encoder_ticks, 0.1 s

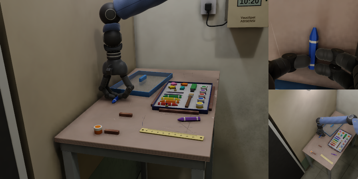R joints 75 40 -98 61 -69 -2 114, 892 -451 7, -1 0 -100, 100 -3 -1, 7, tips 0 -16 159, 15 13 160, -15 13 160. Torso joints 893. Base. Camera 464 622 437, 29 -90 -32, -96 -29 -5
2903,2500,928,2743,1263,2029,3340,7,0,-16,159,15,13,160,-15,13,160,893,0,0,2048

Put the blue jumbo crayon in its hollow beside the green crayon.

2910,2522,922,2783,1263,2025,3295,0,0,-13,156,15,10,158,-15,10,158,893,0,0,2048
